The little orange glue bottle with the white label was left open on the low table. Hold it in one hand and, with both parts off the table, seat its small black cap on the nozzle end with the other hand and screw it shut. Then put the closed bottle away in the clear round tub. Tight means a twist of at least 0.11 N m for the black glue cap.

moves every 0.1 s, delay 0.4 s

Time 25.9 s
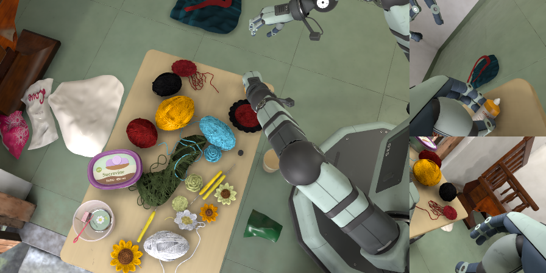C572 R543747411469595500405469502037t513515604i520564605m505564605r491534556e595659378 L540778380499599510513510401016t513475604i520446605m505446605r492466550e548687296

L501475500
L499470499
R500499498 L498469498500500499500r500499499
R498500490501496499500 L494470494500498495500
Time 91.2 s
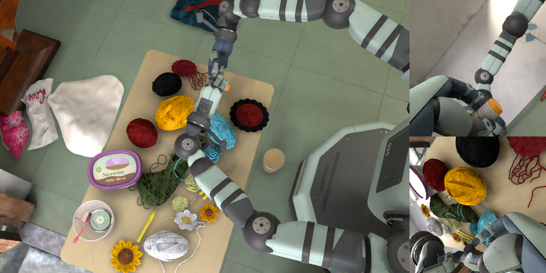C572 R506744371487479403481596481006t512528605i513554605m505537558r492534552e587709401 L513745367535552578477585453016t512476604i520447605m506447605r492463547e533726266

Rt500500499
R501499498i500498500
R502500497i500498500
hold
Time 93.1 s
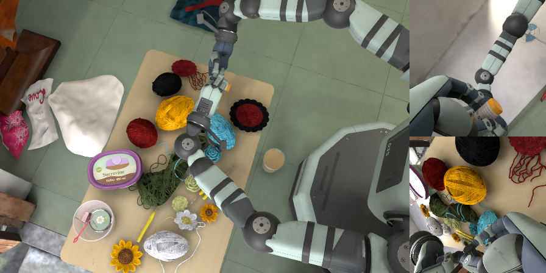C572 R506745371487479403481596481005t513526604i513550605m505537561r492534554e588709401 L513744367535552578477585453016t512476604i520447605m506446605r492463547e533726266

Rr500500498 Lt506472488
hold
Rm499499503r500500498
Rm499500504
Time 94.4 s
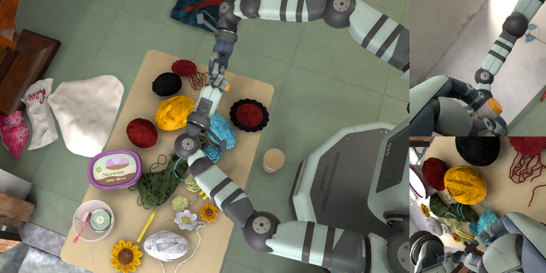C572 R506745371487479403481596481003t513527604i513550605m505535563r492534549e588709401 L513744367535552578477585453016t512476604i520447605m506446605r492463547e533726267

hold
Rm500499502
Rm500499502
Rm500499503 Lt507472488m498512495
hold
Rm500499503
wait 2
Rm500499503
hold
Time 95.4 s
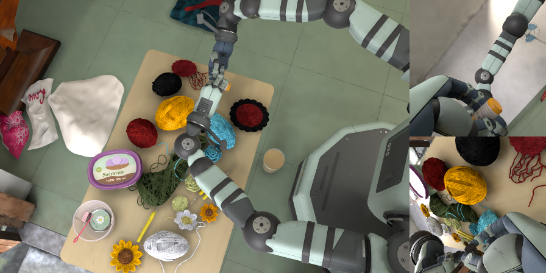C572 R506745371487479403481596481002t513528604i513550605m505533568r492534549e588709401 L513744367535552578477585453016t513476604i520447605m505446605r492463547e533726267

hold
Rm500499503
hold
Rm500500503
hold
hold
Lt506472488i497515495m500513494
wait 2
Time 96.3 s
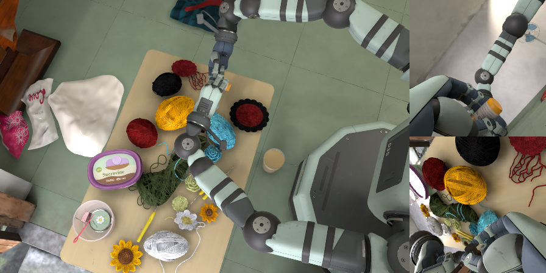C572 R506745371487479403481596481000t513528603i513550605m505531576r492534549e588709401 L513744367535552578477585453016t513476604i520447605m505446605r492463547e533726267

Rm500500503
hold
Rm500500503
Rm500500503
Rm500500503
Rm500501503
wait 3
Rm499500504
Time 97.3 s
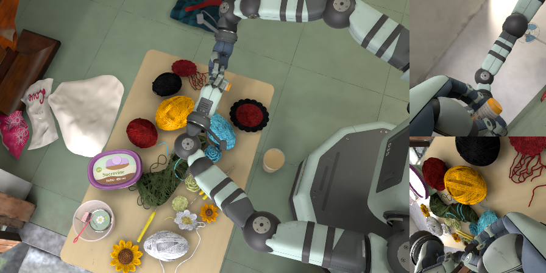C572 R506745371487479403481596481000t513528603i513550605m505531581r492534549e588709401 L513744367535552578477585453016t513475604i520447605m506446605r492463547e533726267

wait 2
Rm499501504
Rm500502505
Rm500503505
hold
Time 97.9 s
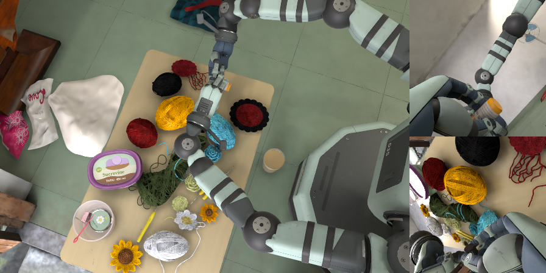C572 R506745371487479403481596481001t513527604i513550605m504531585r492534549e588709401 L513744367535552578477585453016t513475604i520447605m506446605r492463547e533726267

hold
Rt501514498m501498500 Lt505472488i498515495
Rt501516497m501497500
Rm501497500
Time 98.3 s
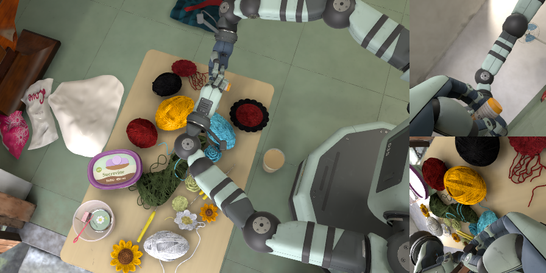C572 R506745371487479403481596481002t513527604i514550605m504532588r492534549e588709401 L513744367535552578477585453016t513475604i520447605m506446605r492463547e533726266

Rt501518495i503482492m501497499
Rm500498498
Ri502483493m500500498
Rm499501498
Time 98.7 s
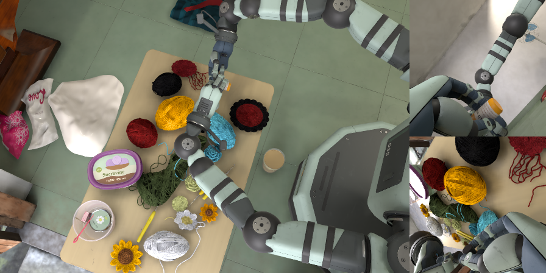C572 R506745371487479403481596481002t513526606i514549605m505531589r492534549e588709401 L513744367535552578477585453016t513475604i520447606m506446605r492463547e533726266

hold
hold
Rm500500501
hold
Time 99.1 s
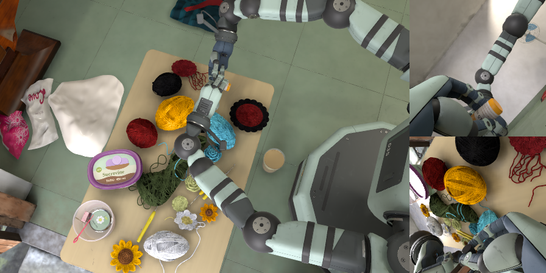C572 R506745371487479403481596481001t513526606i513549605m505531588r492534549e588709401 L513744367535552578477585453016t512475604i520447606m506446605r492463547e533726266

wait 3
Rt503525490m500501501
Rt504526489
Rm500501502
Rt503524490i503481492
Ri504479492m500499501
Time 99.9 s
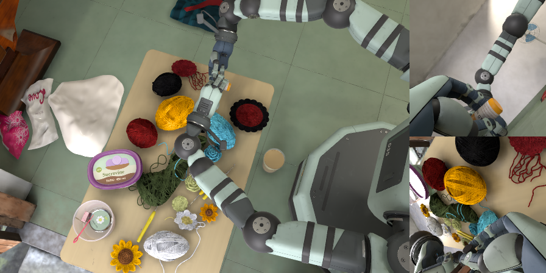C572 R506745371487479403481596481001t513527606i513550605m504531588r492534549e588709401 L513744367535552578477585453016t513475604i520447606m506446605r492463547e533726266

Rt502522491m500498499
Ri504479491m500497498
hold
Lt503472488
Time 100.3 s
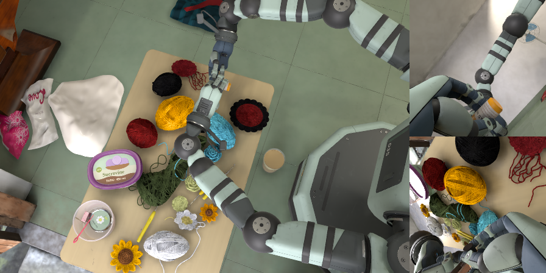C572 R506745371487479403481596481000t514529605i513552606m504533589r492534549e588709401 L513744367535552578477585453016t514475604i520447606m506447605r492463547e533726266

hold
Rm500502500
hold
Rm500503500
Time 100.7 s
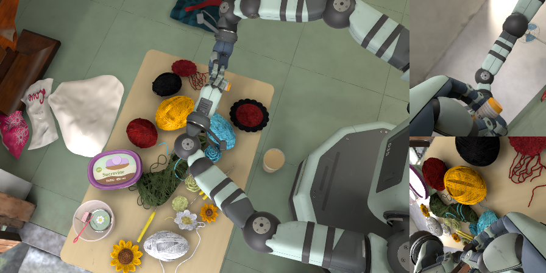C572 R506745371487479403481596481000t514529605i513551606m504531589r492534549e588709401 L513744367535552578477585453016t514475604i520447606m506447605r492463547e533726266

R501499499502500500500m500503501
R501498499503500499500
R501498499505501498500m500500502
R500498499506501498500
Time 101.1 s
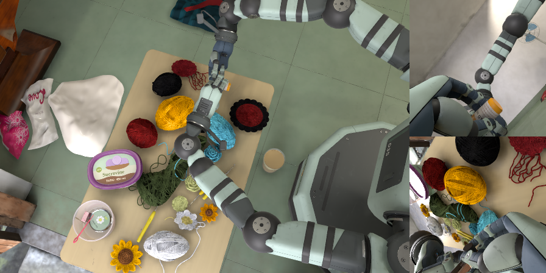C572 R506745371487479403481596481000t514529605i514551606m505532588r492534549e588709401 L513745367535552578477585453016t513475604i520447606m506447605r492463547e533726266

R500498499507501498500
R500498499507501498500m500496499
R501498499m499495498
Rm499495497
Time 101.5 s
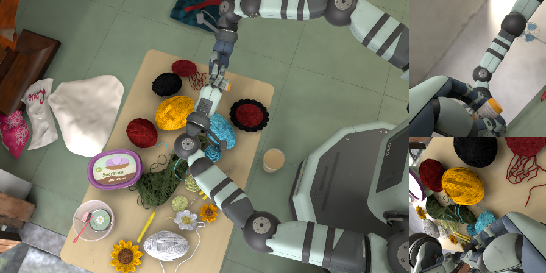C572 R506744371486484402482598487001t514529605i514551606m505534589r492534549e588707401 L513744367535552578477585453016t513475604i520447606m506447605r492463547e533726266

hold
Rm500498497
Rt500509498m501501499
Rt502520493m501503500
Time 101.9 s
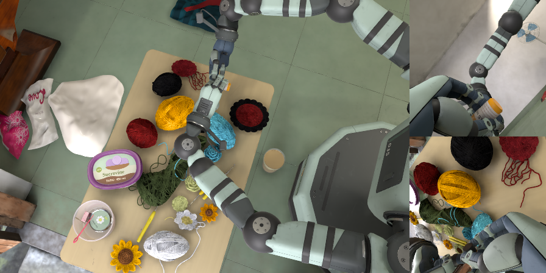C572 R506744371485492402484599494000t514529605i514551606m504530589r492534549e588703401 L513744367535552578477585453016t513475604i520447606m506447605r492463547e533726266

Rm501505501
Ri502481492m500505502
Rm500503502
Rm499499501
Rt502516494i494489494m500496500
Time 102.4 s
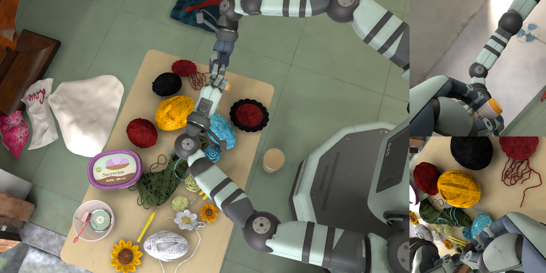C572 R506744371485491402484599494000t514527605i514550605m505530587r492534549e588703401 L513744367535552578477585453016t512475604i520447606m506447605r492463547e533726266

Lt501472488m499510495
Rm500494498
Rm499494497
Rm500497498 Lt497472488
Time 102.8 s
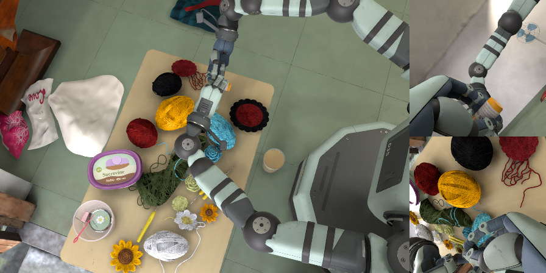C572 R506744371485491402484599494000t514533604i521540602m505535589r492534549e588703401 L513745367535552578477585453016t514476604i520447606m506448605r492463547e533726266

Rm500499498
hold
Rm500499499
R500500499m500499499 Lt496472488m500508496
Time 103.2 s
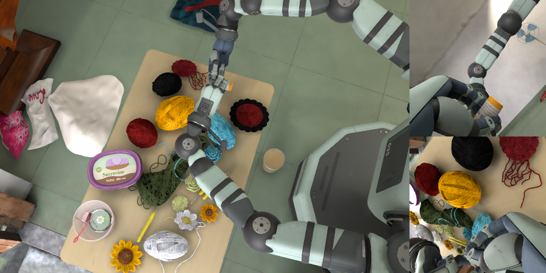C572 R506744371485492402484599494000t512534604i517539601m504532590r492534549e588703401 L514745367536552577477585453015t517476605i519447606m505449605r492463547e533726266

R498500500
R497500500
R497500500
R497500500
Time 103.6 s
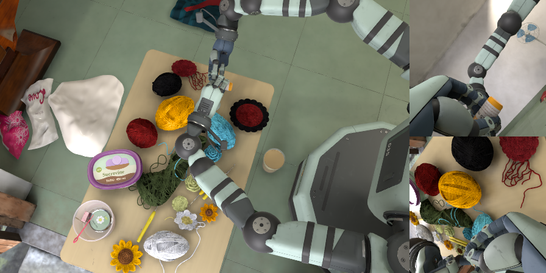C572 R506744371484492402484599494000t512534604i517539601m504533589r492534549e588703401 L514745367536552577477585453015t517476605i519447606m505449605r492463547e533726266

R497500500t503513495
R498500500
hold
Rt503513495 Li498514495m499512495
